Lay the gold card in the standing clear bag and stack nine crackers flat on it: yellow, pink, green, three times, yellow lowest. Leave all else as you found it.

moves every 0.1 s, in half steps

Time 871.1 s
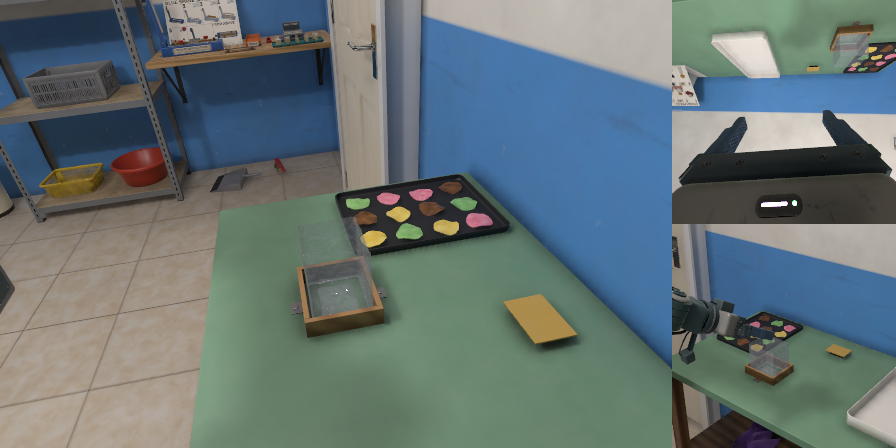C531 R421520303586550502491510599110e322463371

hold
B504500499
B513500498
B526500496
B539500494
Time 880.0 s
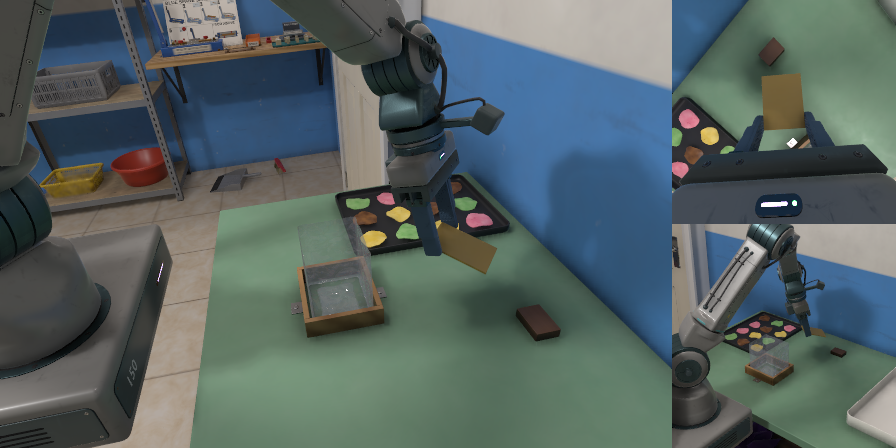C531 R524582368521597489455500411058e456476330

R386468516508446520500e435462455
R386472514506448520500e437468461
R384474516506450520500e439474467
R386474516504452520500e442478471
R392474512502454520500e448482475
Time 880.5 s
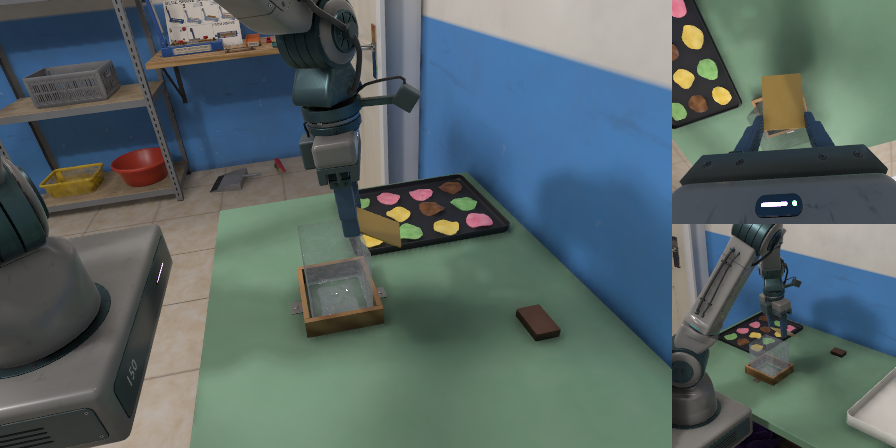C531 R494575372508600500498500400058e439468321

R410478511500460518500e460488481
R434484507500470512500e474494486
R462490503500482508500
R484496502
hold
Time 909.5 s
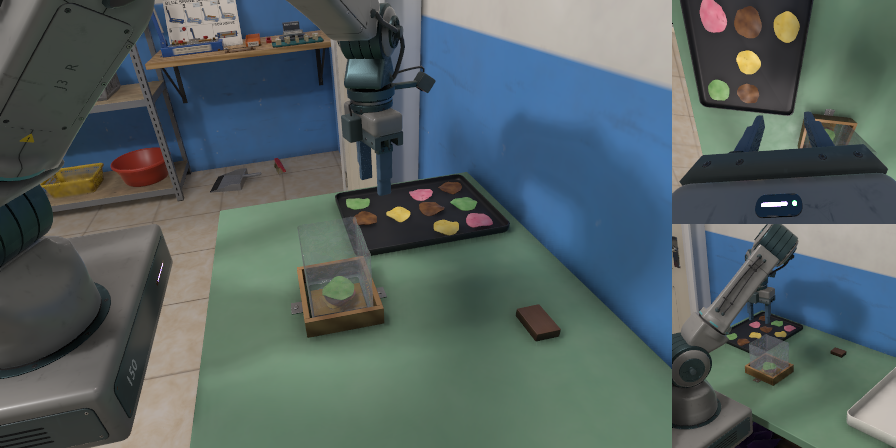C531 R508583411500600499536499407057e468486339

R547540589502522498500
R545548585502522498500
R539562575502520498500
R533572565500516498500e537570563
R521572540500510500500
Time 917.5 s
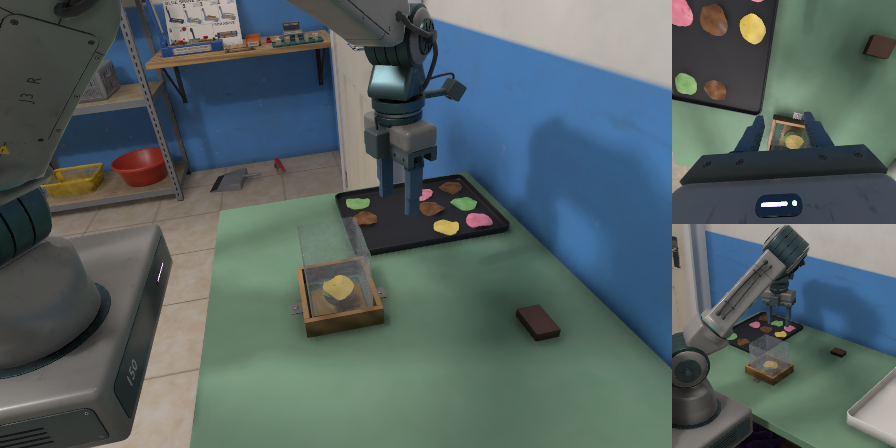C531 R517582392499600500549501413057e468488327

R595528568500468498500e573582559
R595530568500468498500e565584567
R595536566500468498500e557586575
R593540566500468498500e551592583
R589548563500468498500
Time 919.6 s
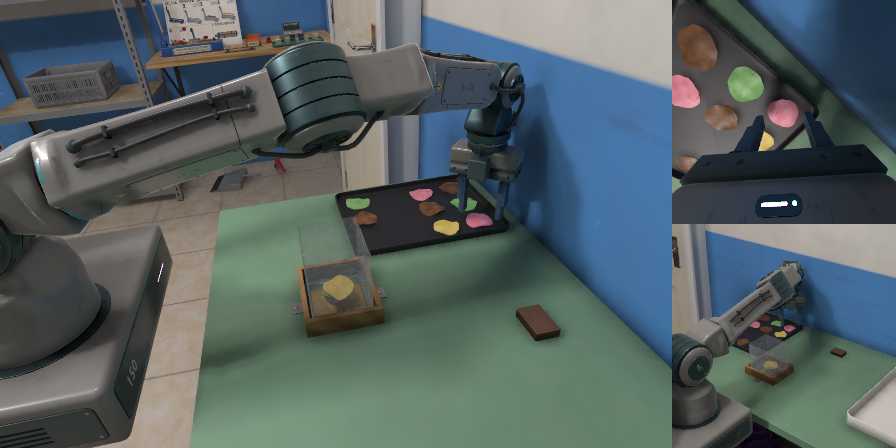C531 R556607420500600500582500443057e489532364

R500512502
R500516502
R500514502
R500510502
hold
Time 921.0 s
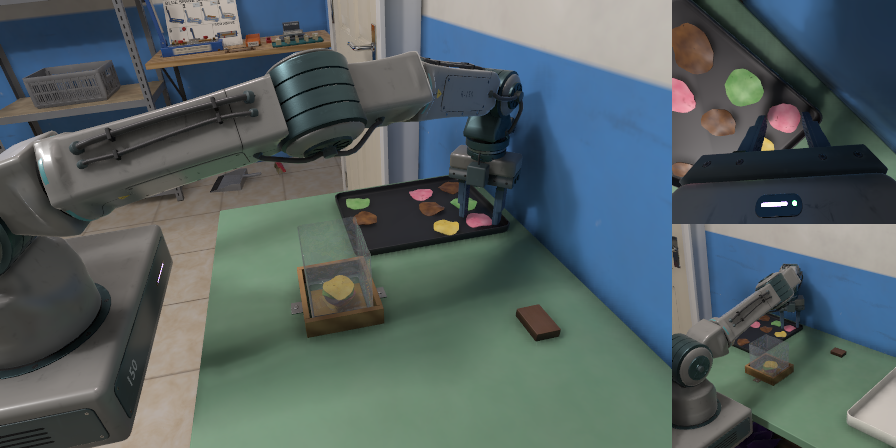C531 R556610421500600500582500443051e490534365

R500500498500500500497
hold
hold
hold
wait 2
R500500500500500500505
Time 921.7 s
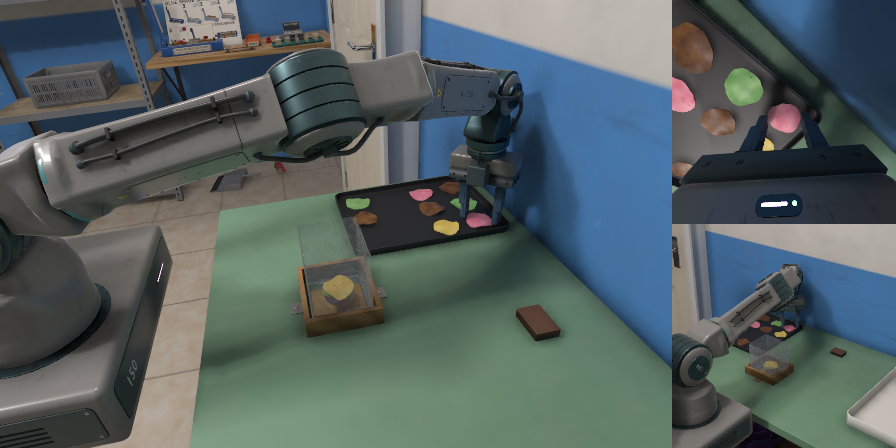C531 R556610420500600500582500443051e490534365

hold
hold
hold
hold
hold
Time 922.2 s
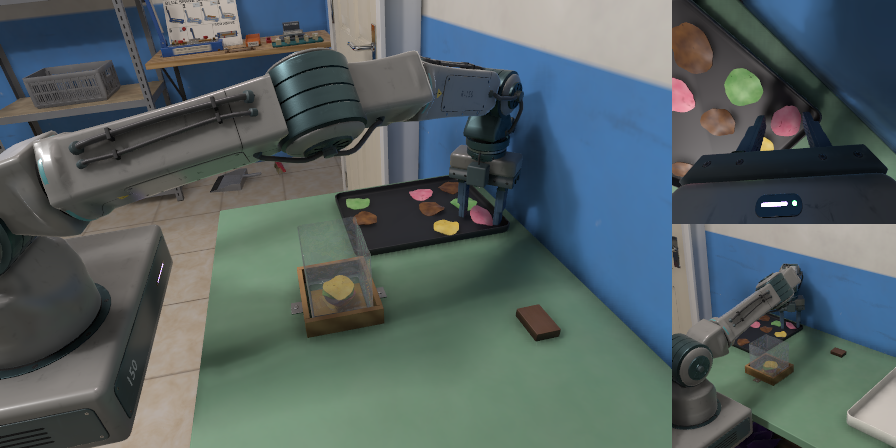C531 R556610420500600500582500443053e490534365

R500500500500500500497
hold
hold
hold
hold
hold
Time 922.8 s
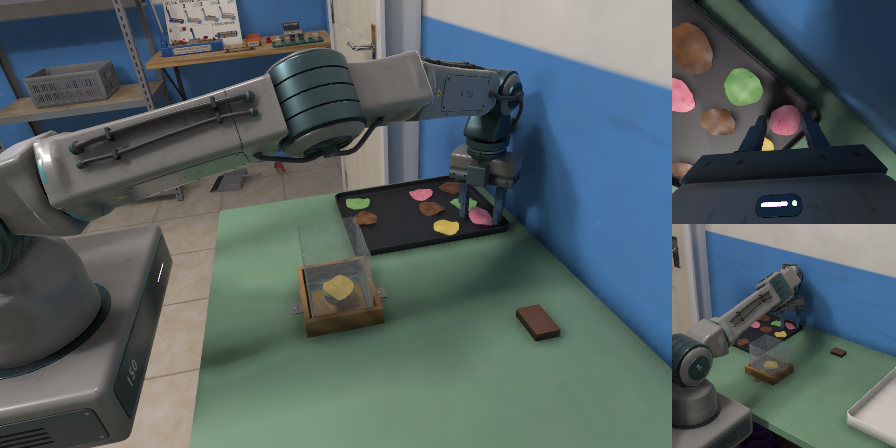C531 R556610420500600500582500443050e490534365

R498500500500500500497
hold
R500490500
R500468500
R494440496500502500500e496468486
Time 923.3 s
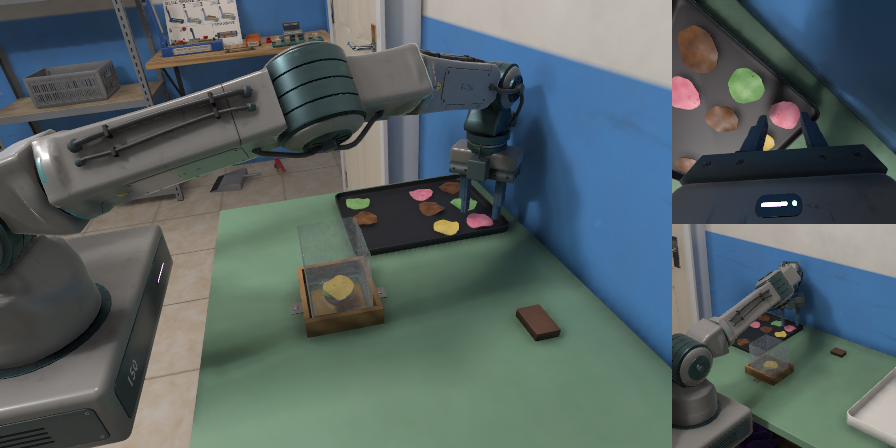C531 R556606420500600500582500443047e489532365

R484418490500506500500
R470410478500508500500
R453414463500510500500
R437428453500510502500
R425442445500510502500e469416413
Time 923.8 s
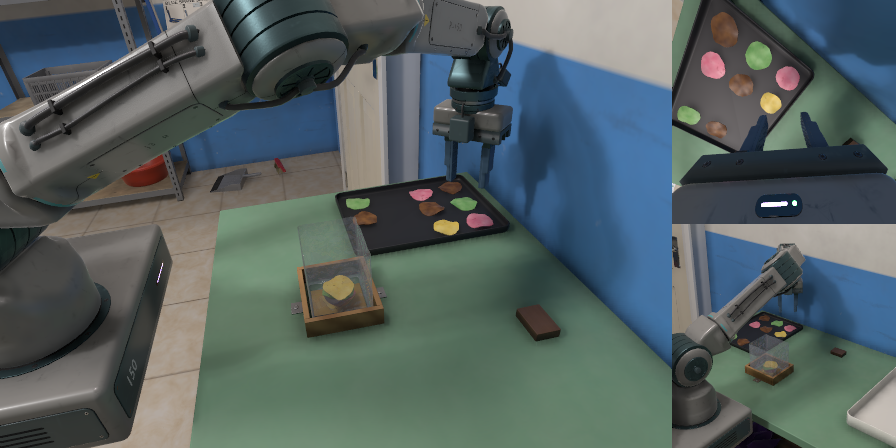C531 R545586412500600500577499437047e485513352

R419458441500510502500e463424411
R413468437500510502500e455426415
R411478435500510502500e449430421
R409486434500508502500e445434427
R409494434500508502500e441440433
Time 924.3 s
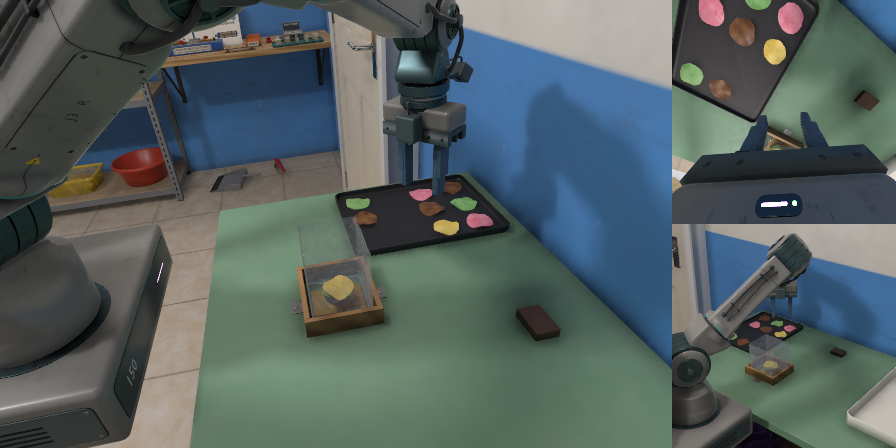C531 R522579396500600500572499431047e474494331

R409496434500508502500e437444439
R411498435500508500500e433446445
R411500435500508500500e431448449
R411500437500508502500
R417500441500508502500
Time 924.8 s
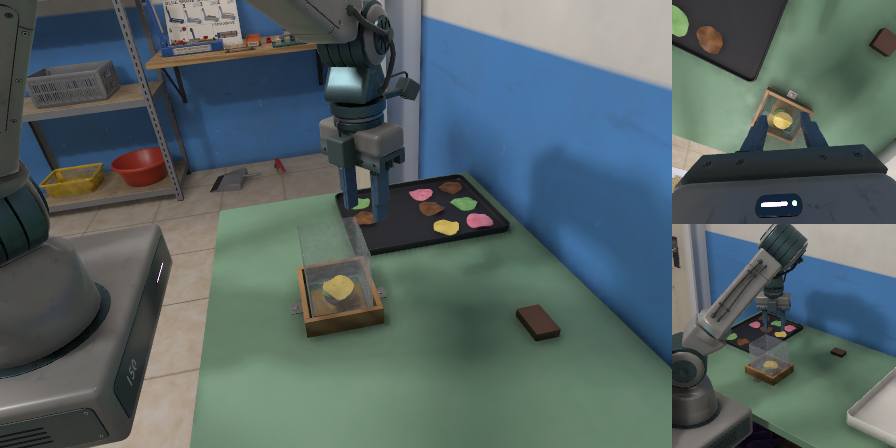C531 R500578379501600499567499426047e456480317

R431502449500506502500
R451502463500504502500
R470500480
R488500492
Re500504492
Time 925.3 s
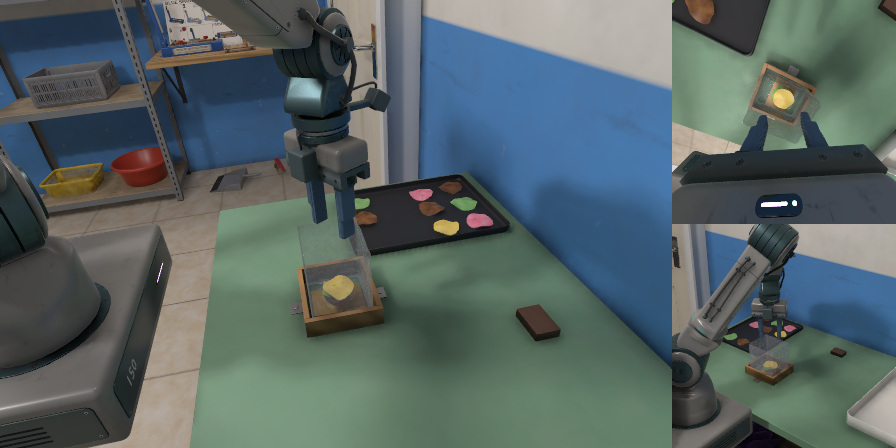C531 R490579373500600500565500424047e445473313

hold
hold
hold
R522500516500498500510
R545500533
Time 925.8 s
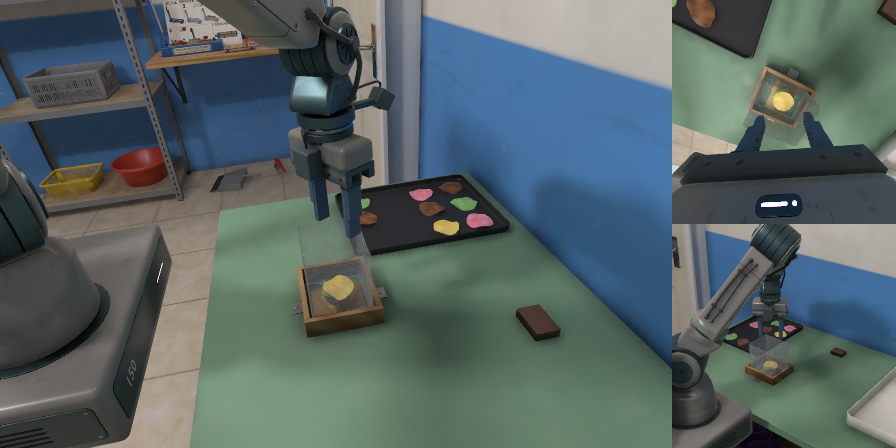C531 R493579375500600500566500424057e447475313

R569502549500496500500
R581502557500494500500e573544533
R587502563500492500500e577552539
R589504565500494500500e573554547
R589504565500494498500e567554553
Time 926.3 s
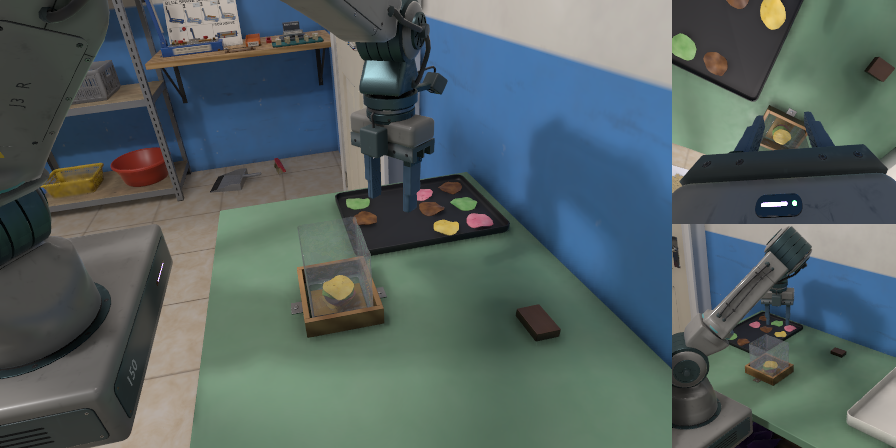C531 R514579390499600500569500428057e465486323

R589504565500492498500e563556557
R589508565500492498500e559560563
R589512565500494498500
R589518563500494498500
R589524563502494498500
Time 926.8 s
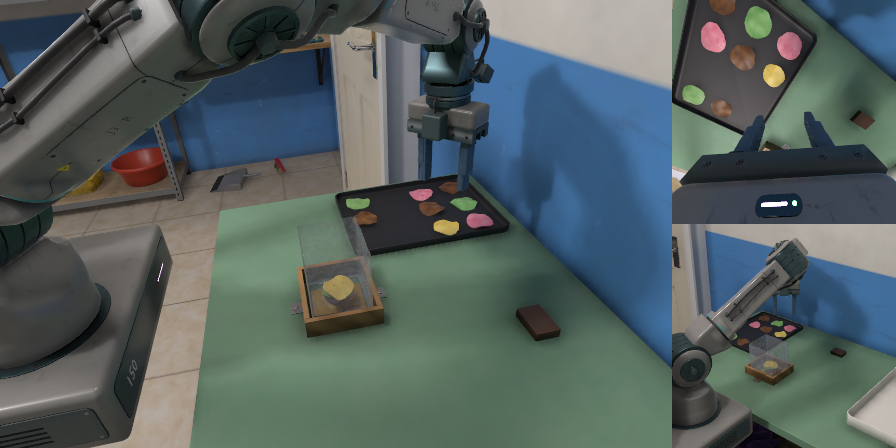C531 R537583407499600499574500432057e480502340

R585536561502494498500
R579548557500494498500
R569566549500494498500
R555578541500494498500
R538578525e515578548
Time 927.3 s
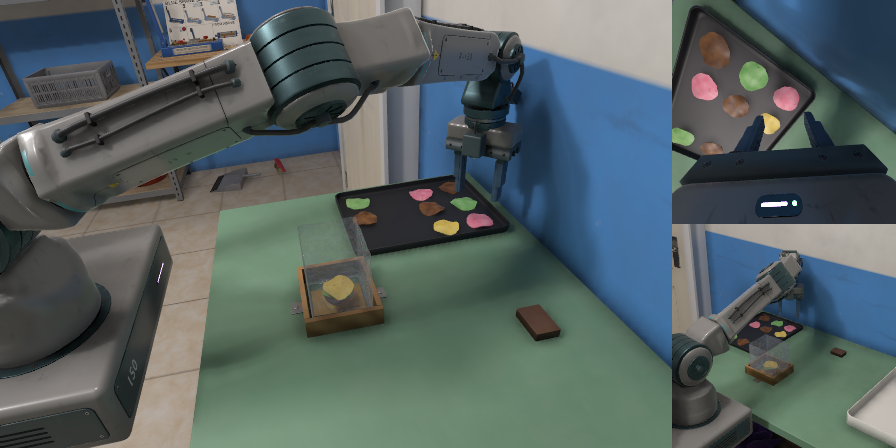C531 R554598420499600500577500436057e488524362

R520566512
R508548502
R504532500
R502516500
hold
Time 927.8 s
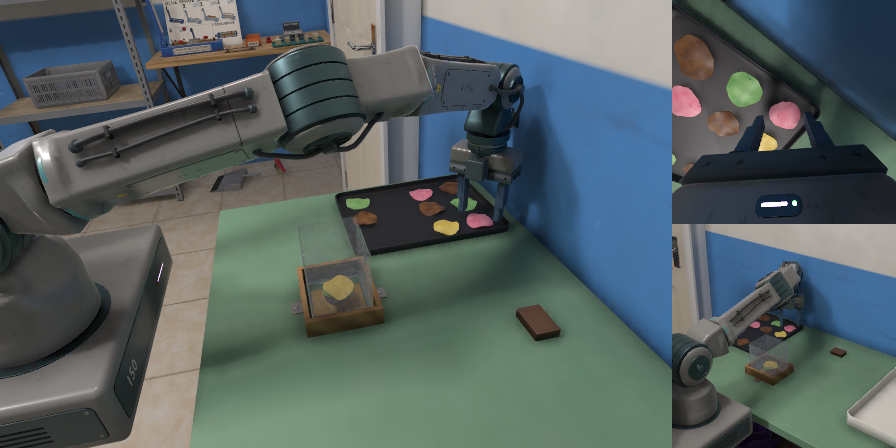C531 R556608421500600500577500436057e489533365

hold
hold
R500506496
R498512494
R498516496
R500514498
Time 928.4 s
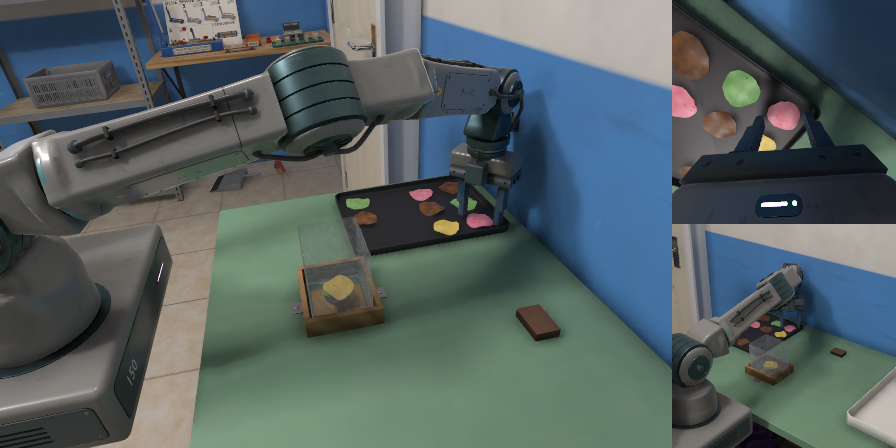C531 R556610420500600500577500436057e490533364

R500508500
R500502500
hold
hold
R500500500500500500493
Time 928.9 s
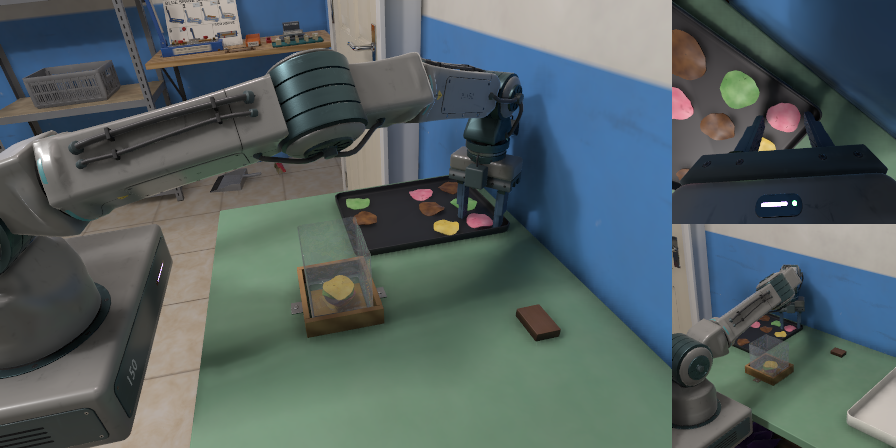C531 R556611420500600500577500436056e490534364

hold
hold
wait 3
R500500500500500500497
hold
R500488500
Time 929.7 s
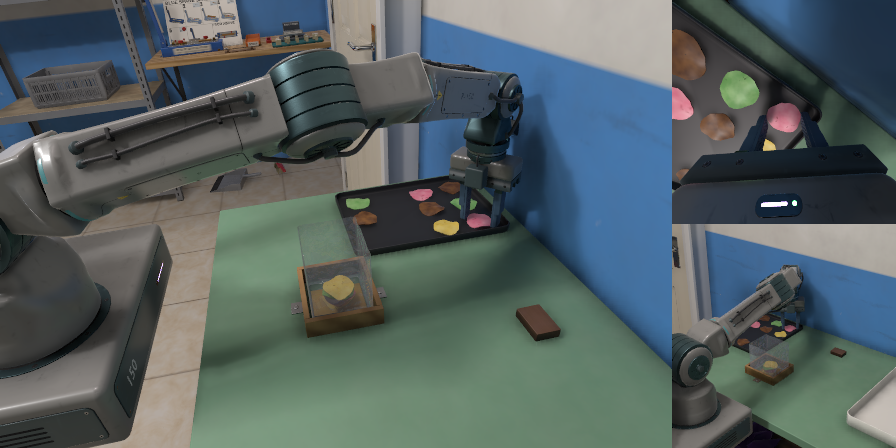C531 R556611420500600500577500436048e490534364

R498466500
R492438496500502500500
R484416488500504500500
R472408478500506500500e487430452
R455412465500506500500
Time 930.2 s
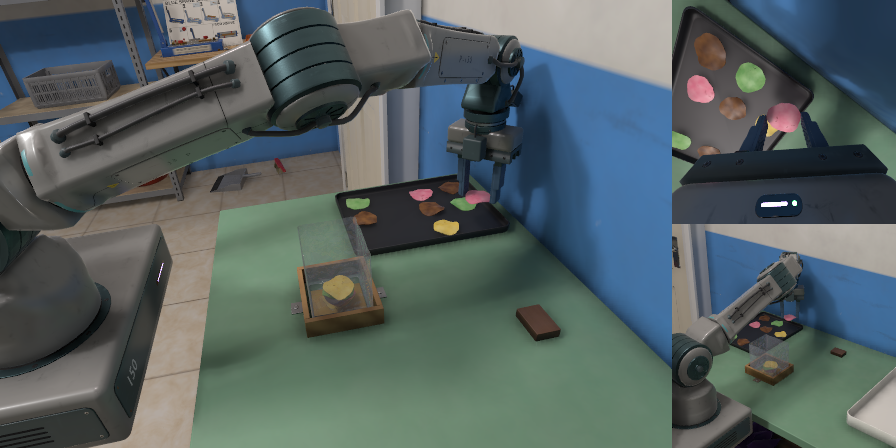C531 R553595418500600500576499434048e488522359

R437426455500508502500
R425438447500508502500
R417456441500506502500e459418413
R413468437500506500500e455426413
R411478435500506500500
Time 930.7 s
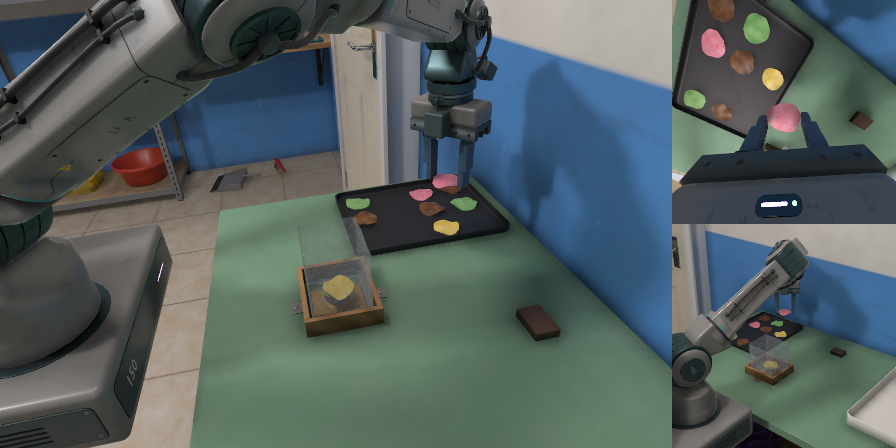C531 R534581404501600500572499430048e479500338

R409484434500506502500
R409492434500506502500
R409496434500506502500e437446437
R407500434500506502500e435450441
R407500434500506502500e431452447
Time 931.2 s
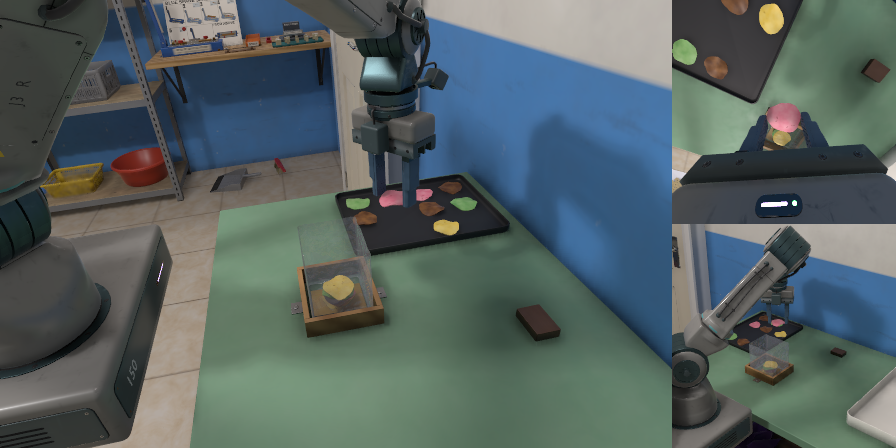C531 R510578387501600500568499426048e463484322

R411500437500504502500
R417500439500504502500
R431502449500504502500
R449502463
R470500480500502502500
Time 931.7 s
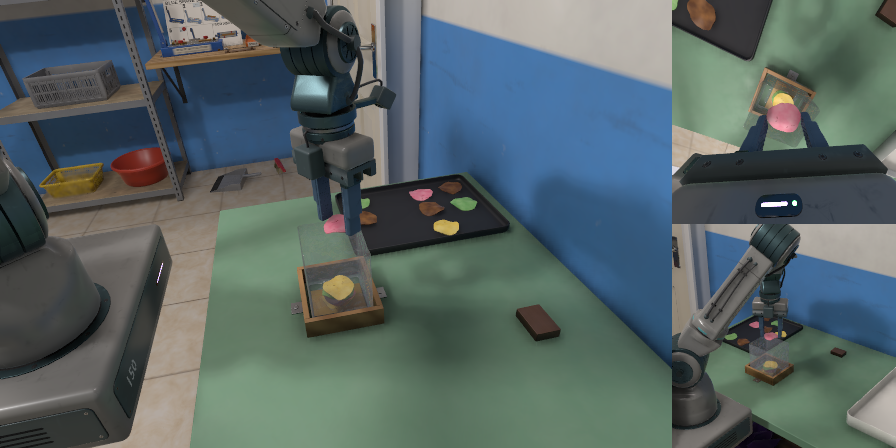C531 R491578373501600500565499424048e446474314

R488500492
R496500498
hold
hold
R500526502e518512496
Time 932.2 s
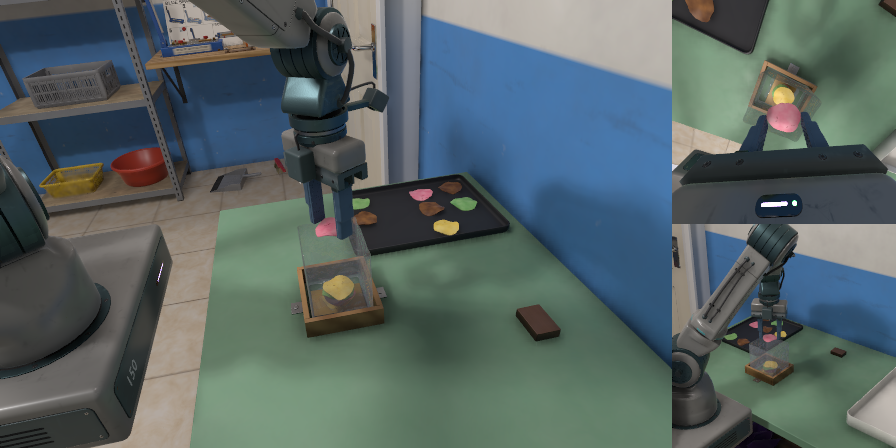C531 R490579372500600500565500424048e444473313

R500552504e536522501
R500576504e548528507
R500580502e548530511
R500574500e544530511
R500560500e536526509
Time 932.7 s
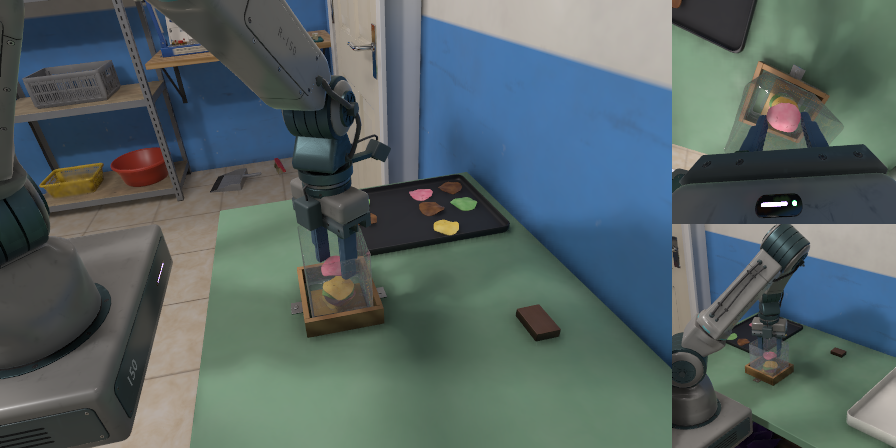C531 R490597373499600500565500424048e455480315

R498542500
R500528500
R500514500
hold
hold
hold
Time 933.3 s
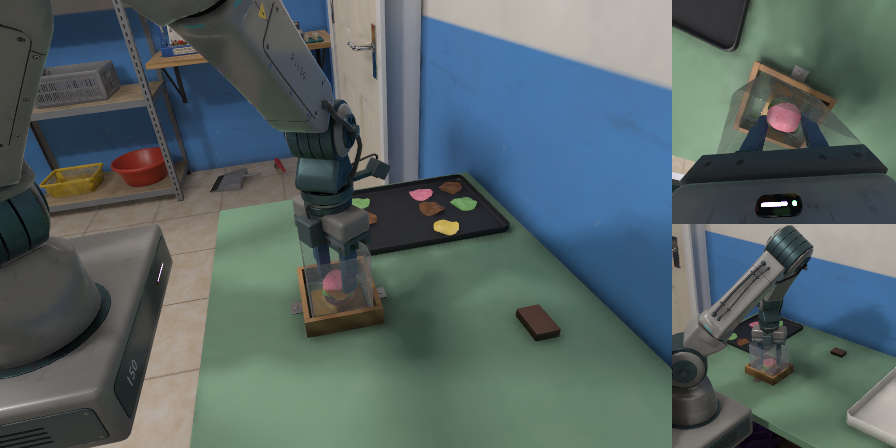C531 R489602373500600500565500424048e459483316

R500500500500500500509
hold
hold
hold
R500486500
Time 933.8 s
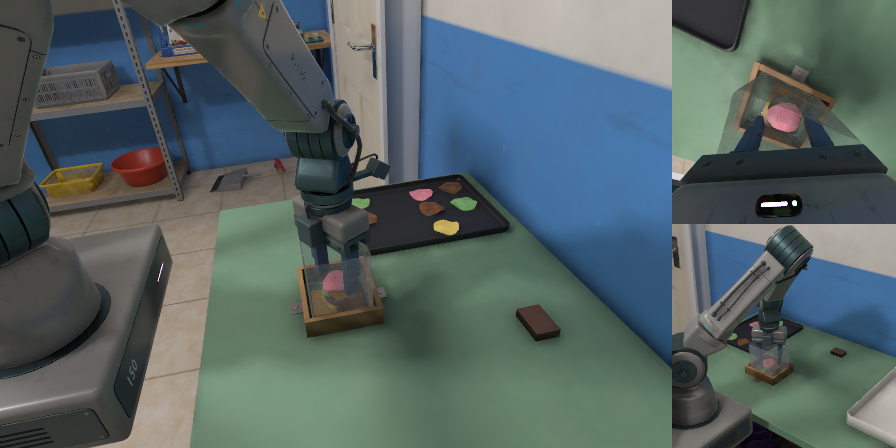C531 R489602373500600500565500424057e459483316

R500460500
R500428500
R500406500e442460483
R502402514500498500500e450466491
R505414540500496500500e474478508
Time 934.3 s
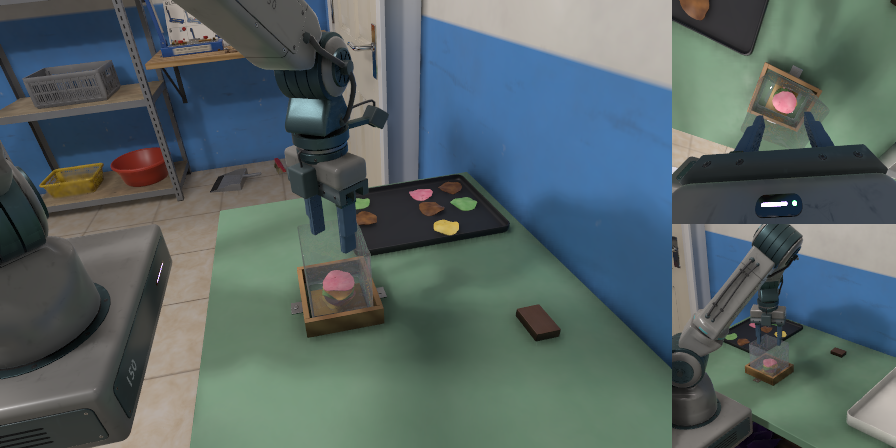C531 R490582375500600500565500424057e449476314

R511444572500492500500
R516480596500490500500
R518504608500488502500
R518514612500488500500e569536569
R516516610500488500500e565540571
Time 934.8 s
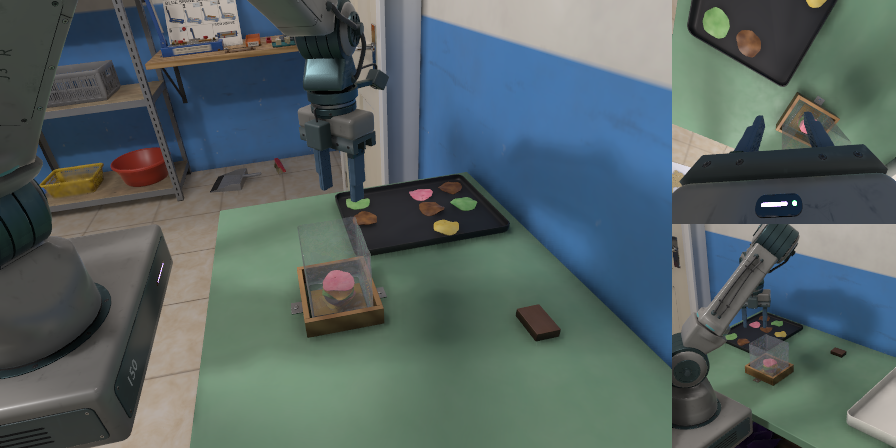C531 R494579400500600499572500431057e459479327

R518518610502490500500e561540575
R518522610502490500500e555542581
R518528608500488498500e549548583
R516534604500488498500e545554585
R516542602502488498500e541558585
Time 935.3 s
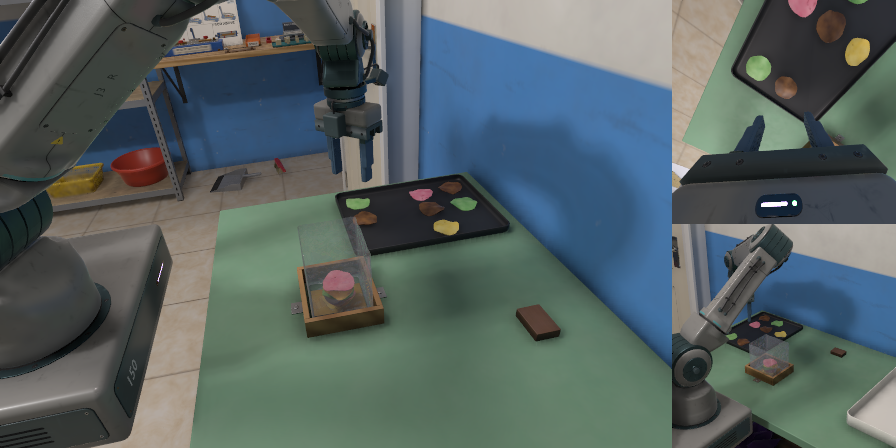C531 R498586428500600499579500438057e473491348

R514554594502490500500e535560583
R515568584500492500500e531566579
R511574564500494498500e525562564
R507572538502496498500
R504560516
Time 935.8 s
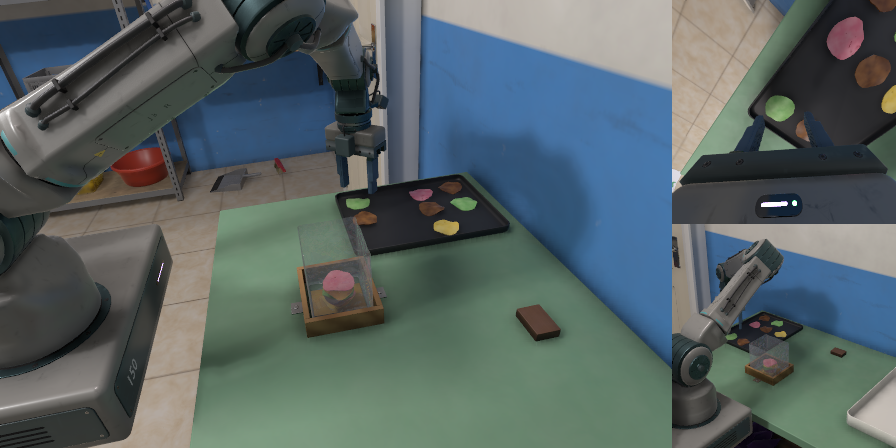C531 R500603444500600500582500443057e480507366

R502542504
R502524502
hold
R500502498
hold
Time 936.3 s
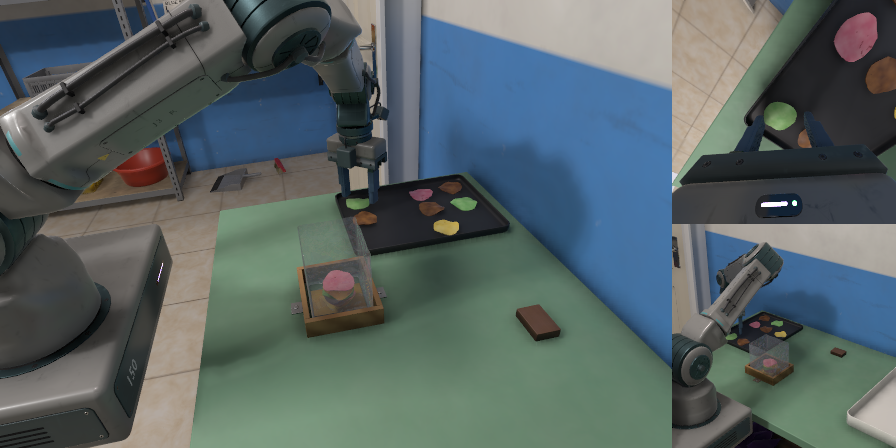C531 R500608445500600500582500443057e481510368

hold
R496506502
R492512504
R494516502
R498514500
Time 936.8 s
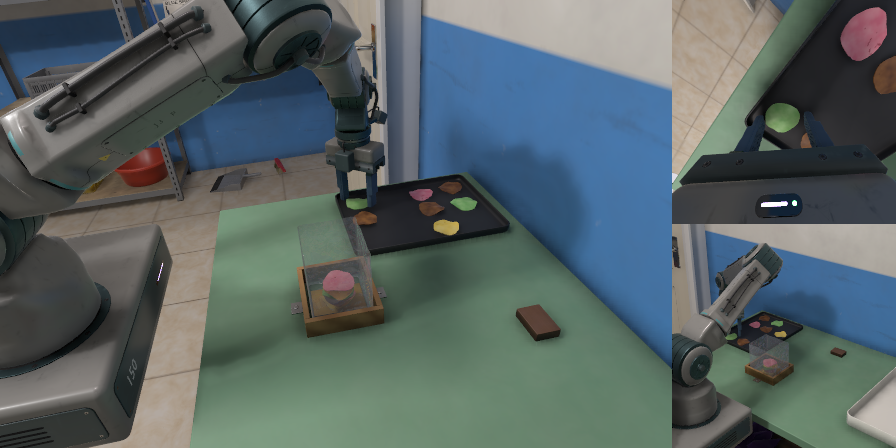C531 R500610445500600500582500443057e481510369

R500510500
hold
hold
hold
R500498500500500500494
hold
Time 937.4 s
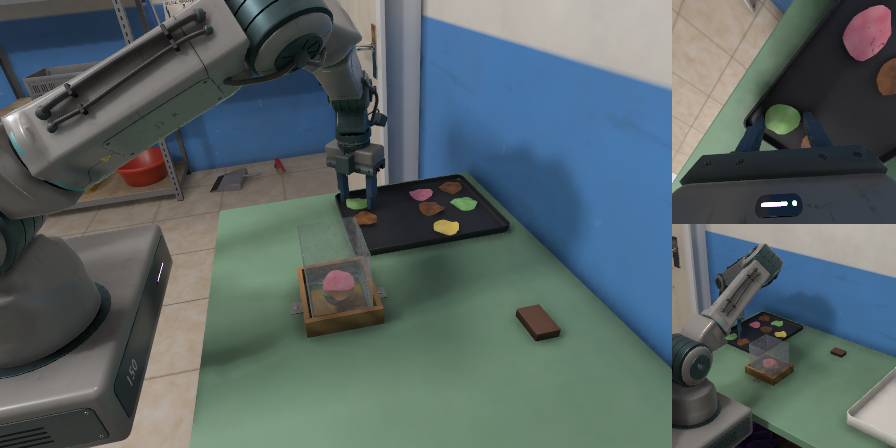C531 R499611445500600500582500443051e482511369

hold
hold
hold
hold
hold
R500500498500500500497
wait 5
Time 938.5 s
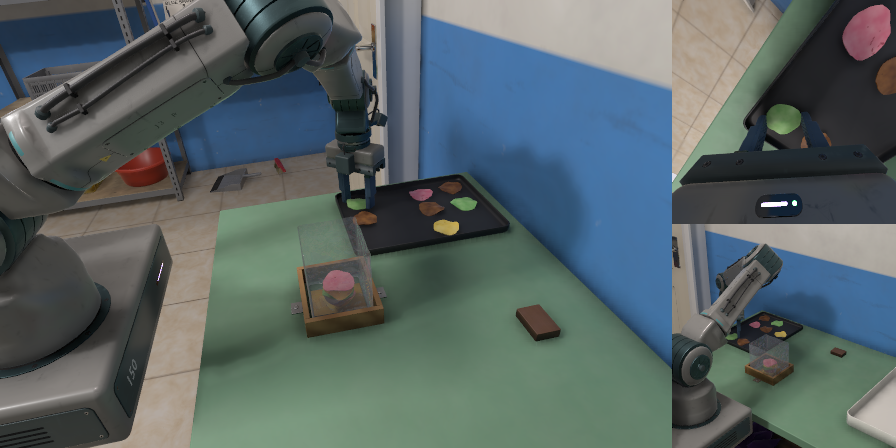C531 R500611445500600500582500443049e482511369

R500476500
R498450498e492476486
R496422486500504500500e484456474
R496410470500508500500e479444462
R495408448500510500500e473434444
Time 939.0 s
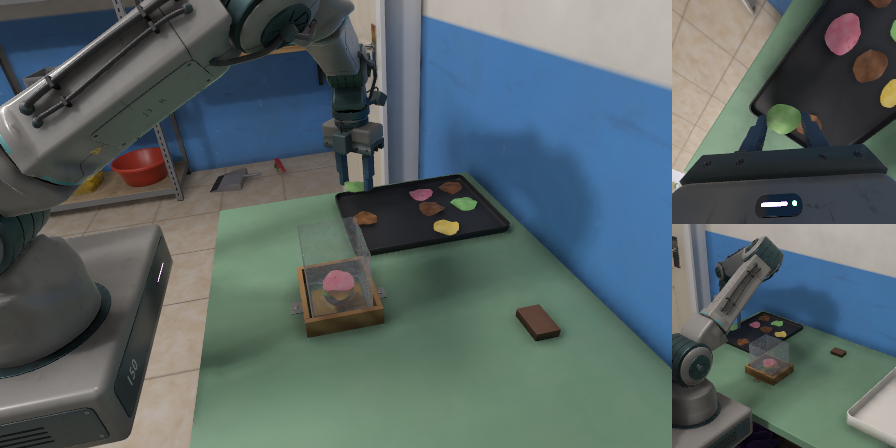C531 R499597442500600500581500441049e479503364

R489416428500512500500e469434429
R487434410500512500500
R486448400500512502500
R486464392498510502500
R486474388498510502500e455454413
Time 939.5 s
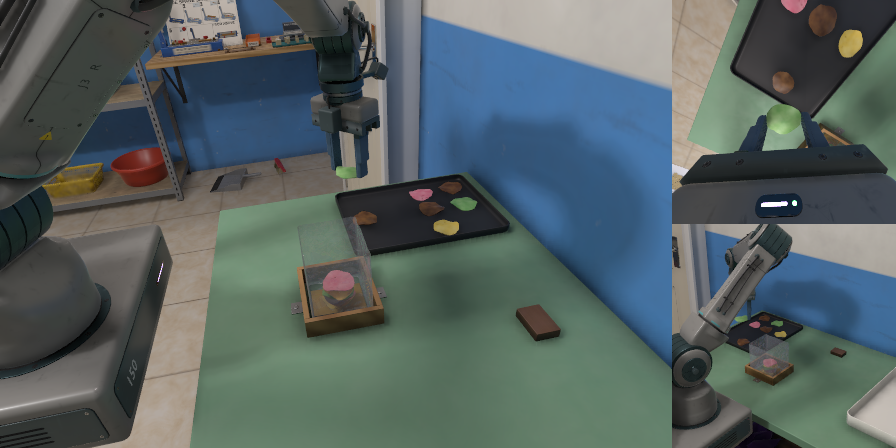C531 R496581420500600500574500433049e469486344

R484484388500510500500e453460413
R484490386500510500500e449464417
R484496386500510502500e445468423
R486498386498508502500e443472429
R486500390498508500500e443476435
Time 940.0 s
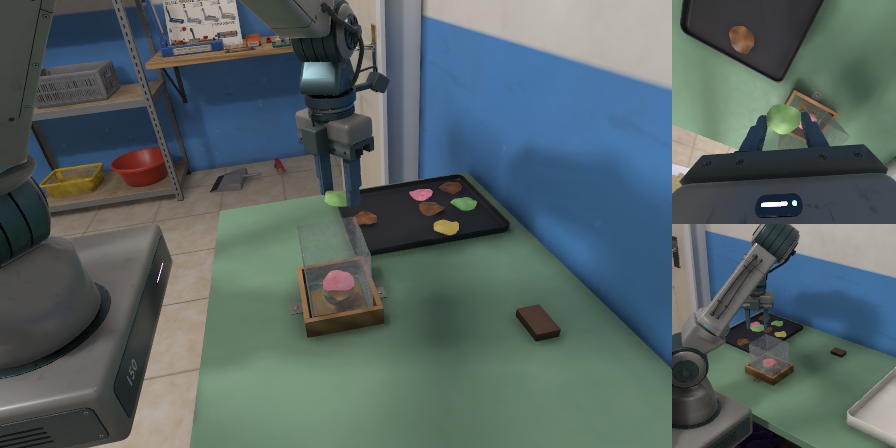C531 R492579390500600500568500427049e455477323

R486500400500508500500
R489500424500506502500
R493500448500504502500
R496500476
R498500490
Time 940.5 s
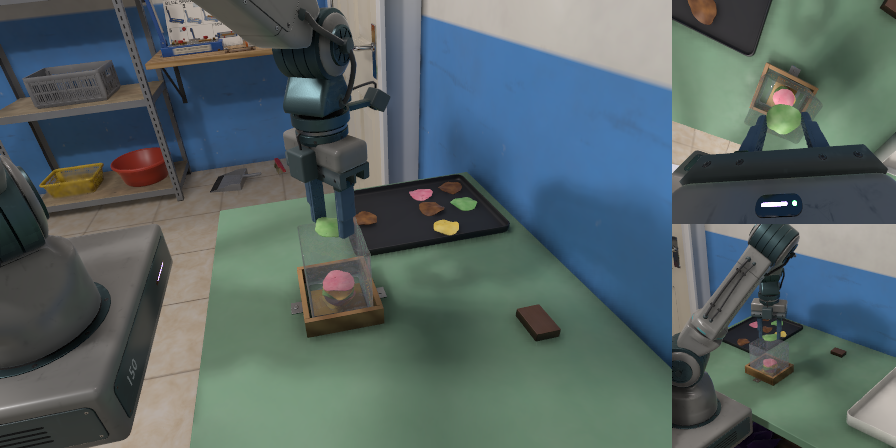C531 R490578373500600501565500424049e445473313

R502500498498500500500
R502500500
hold
R498504502
R498524504
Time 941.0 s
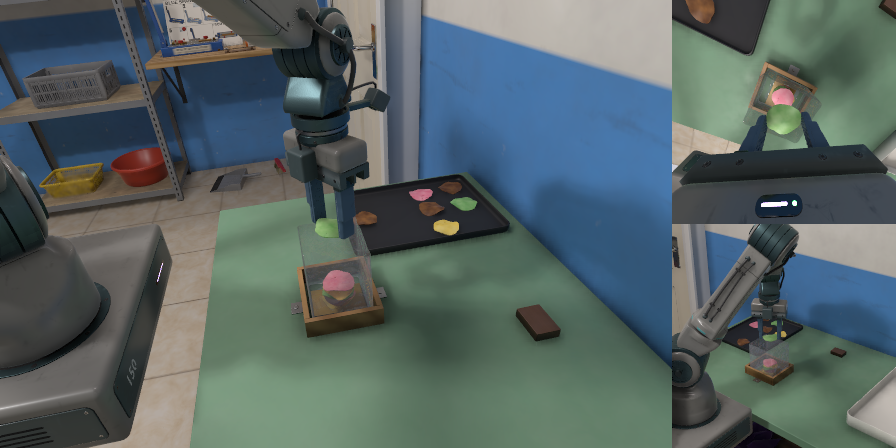C531 R490579373500600500565500424049e445473313

R496548506
R496568504e540526507
R498574502e546532507
R500568500
R502554500
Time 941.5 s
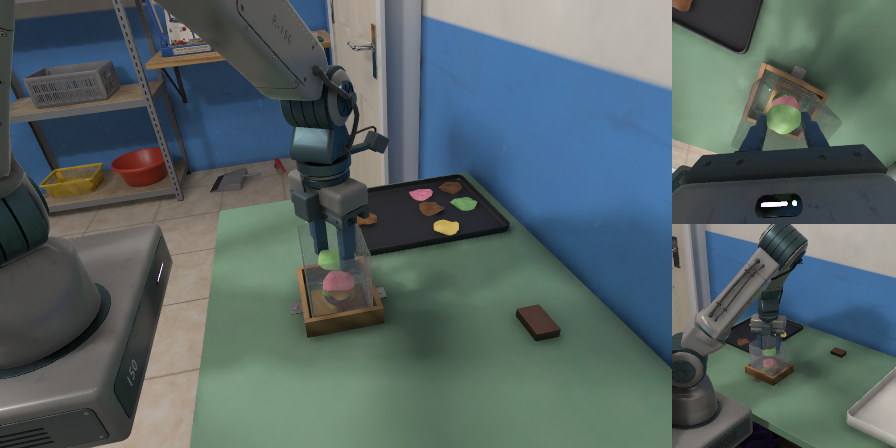C531 R489595374500600500565500424049e455480316

R500538500
R498526498
R500512500
R500504500
hold
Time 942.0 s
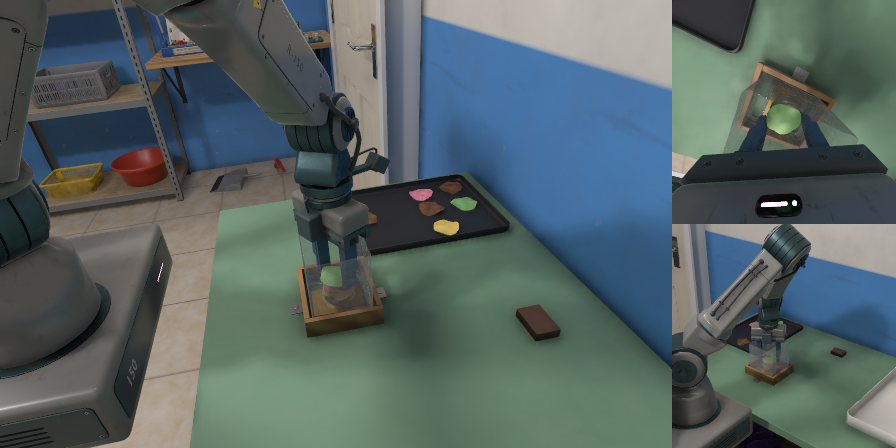C531 R489601374500600500565500424049e458482317

hold
R500500500500500500508
hold
hold
hold
R500484500
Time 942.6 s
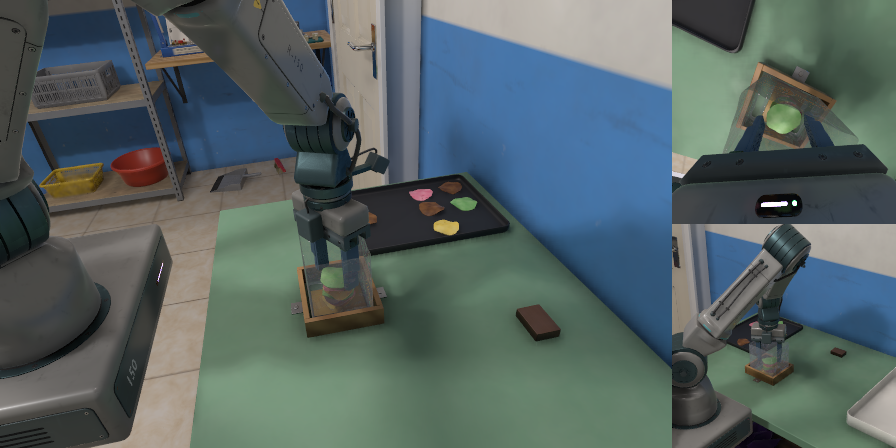C531 R489601374500600500565500424057e458482317

R500458500
R500426500e454470485
R500402500e442464481
R516406514
R543428537500496500500
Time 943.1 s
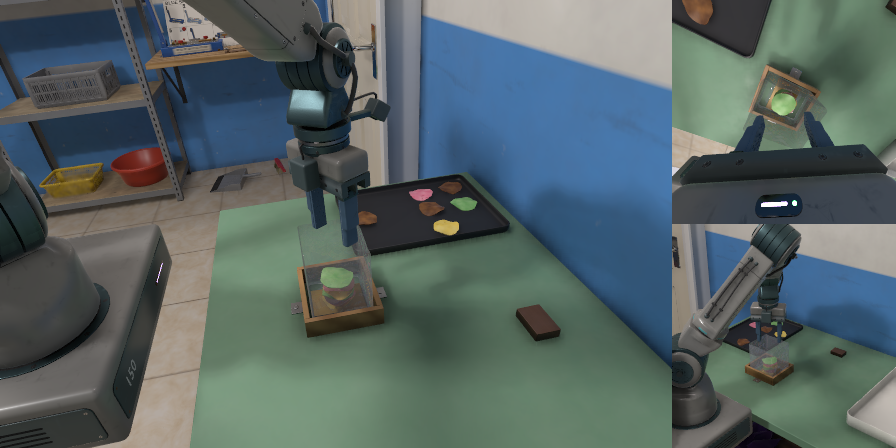C531 R491580375500600500565500424057e448475315

R567464561500492500500
R583492571500492500500
R587512573500492500500e587558545
R587520575500492500500e585564549
R587524573500492500500e577566557
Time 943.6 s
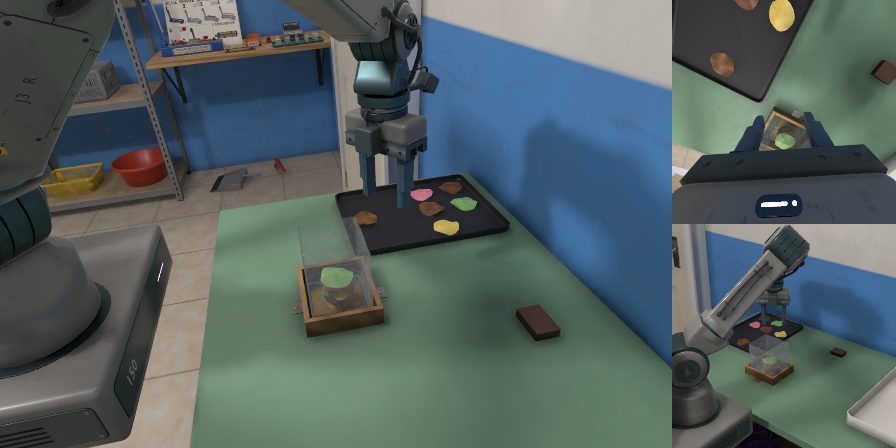C531 R512580394499600500571500429057e465486325

R585526573500490498500e569566563
R585534573500492498500
R583544571500492498500
R577556565502492498500
R569570557502492498500
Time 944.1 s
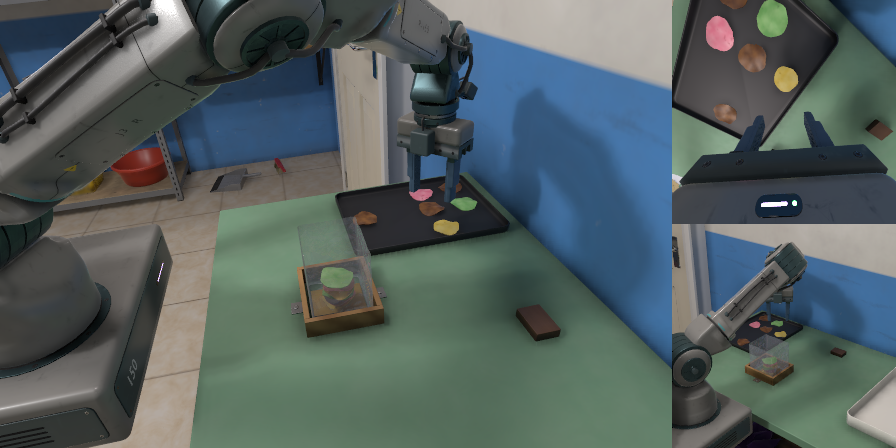C531 R533591412499600500576501435057e481504343

R555576543e537578553
R534576529500498498500e527566536
R516564512500498498500
R506546504
R502526500
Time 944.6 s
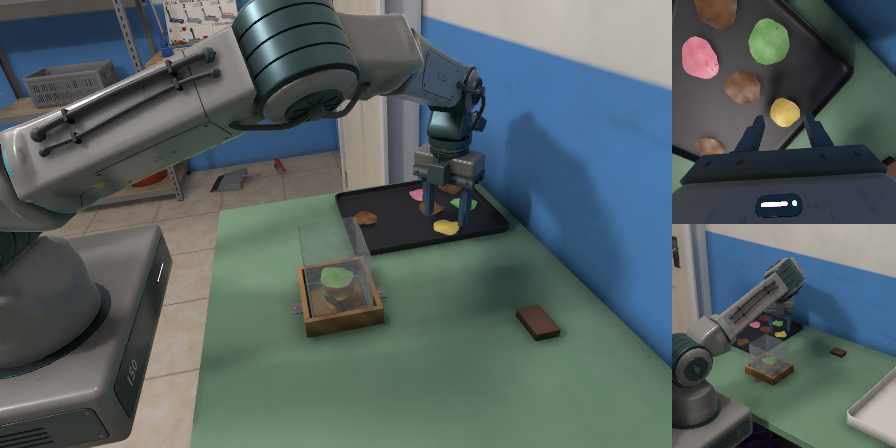C531 R539607417500600500577500436057e488519352

hold
hold
hold
hold
R504506500
R506514498
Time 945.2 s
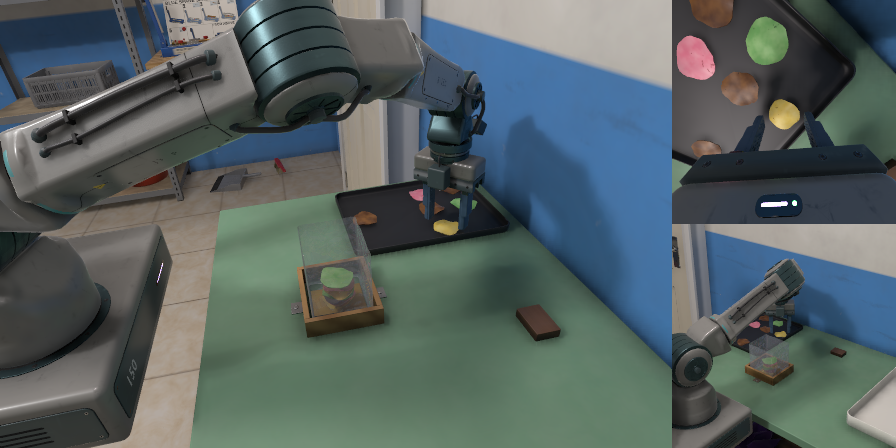C531 R539609417500600500577500436057e488519352

R504518498
R502514500
hold
hold
R500500500
hold
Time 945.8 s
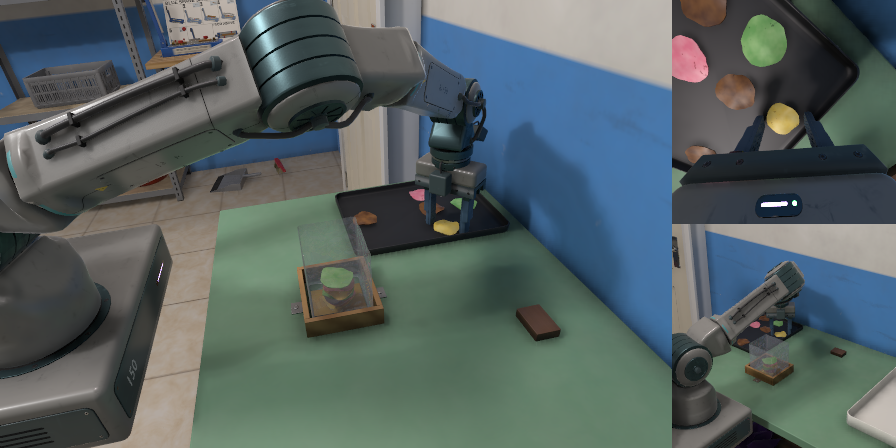C531 R540611417500600500577500436057e488521352

R500500500500500500494
hold
hold
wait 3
R500500500500500500497
hold
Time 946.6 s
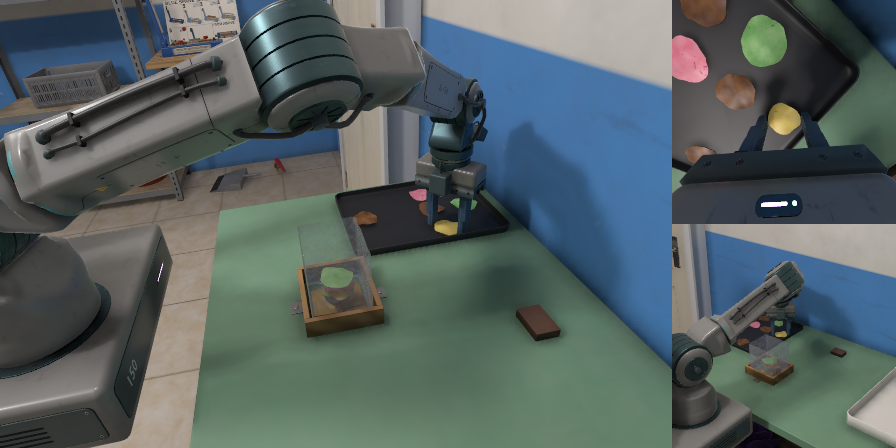C531 R540611417500600500577500436048e488521352

hold
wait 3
R500478498
R498454498500502500500
R490426492e486458484
R480414486500504500500e480446474
